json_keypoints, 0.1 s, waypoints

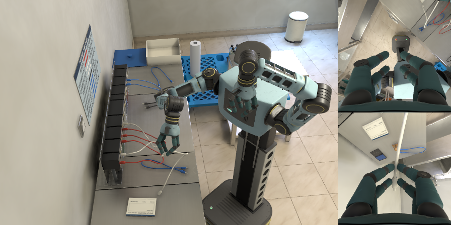R 549 -50 1263, 49 25 -84, -45 89 0, 3, tips 19 -7 132, 19 12 131, -19 13 130, -19 -12 130. L 317 157 1500, 0 0 -100, 0 -100 0, 22, tips 19 19 131, 19 -19 131, -19 -19 131, -19 19 132. Base. Camera 1101 699 2325, -46 -59 -67, -76 65 -6
{"right": {"points": [490.6, -79.7, 1363.5, 554.2, -60.6, 1262.8, 543.8, -40.0, 1262.9], "thumb": [18.5, -7.2, 132.1], "index": [18.6, 12.1, 131.5], "middle": [-18.6, 12.5, 130.3], "ring": [-18.6, -12.2, 130.3]}, "left": {"points": [317.5, 157.1, 1620.0, 317.2, 136.1, 1500.1, 317.1, 177.7, 1500.0], "thumb": [18.6, 18.8, 131.1], "index": [18.6, -18.9, 131.1], "middle": [-18.6, -19.4, 131.3], "ring": [-18.6, 19.4, 131.5]}, "base": [0.0, 0.0, 0.000]}

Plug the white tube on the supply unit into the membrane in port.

{"right": {"points": [481.2, -86.4, 1421.9, 563.4, -70.2, 1335.4, 557.3, -51.2, 1335.5], "thumb": [18.5, 8.9, 124.3], "index": [18.6, -10.0, 120.8], "middle": [-18.6, -4.3, 122.6], "ring": [-18.6, 4.5, 122.6]}, "left": {"points": [317.2, 157.4, 1619.5, 316.9, 136.2, 1499.6, 316.8, 178.2, 1499.5], "thumb": [18.6, 19.2, 131.6], "index": [18.6, -19.5, 131.2]}, "base": [0.1, 0.0, 0.000]}
